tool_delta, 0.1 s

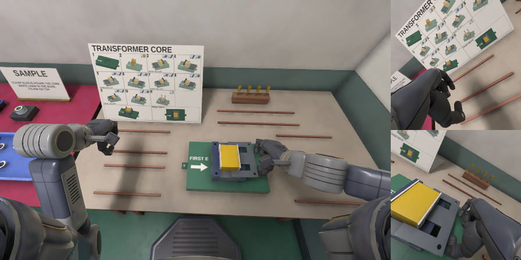R 209 526 237, -20 98 1, 3 0 100, 28, tips 16 18 106, 16 76 108, 7 44 74, -10 40 66, -22 39 59. L -270 477 278, -1 100 0, 0 0 -100, 16, tips 17 -25 106, 17 -69 107, 6 -43 74, -10 -40 66, -21 -39 60. Base. Head 0 55. Camera 591, 0 82 57, 100 0 0

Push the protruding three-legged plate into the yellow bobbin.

R514500503500500500501t500500500i500500500m500500499r500500500l500499500 L500500500500500500501t500500500i500500500m500500500r500500500l500500500 B500500500
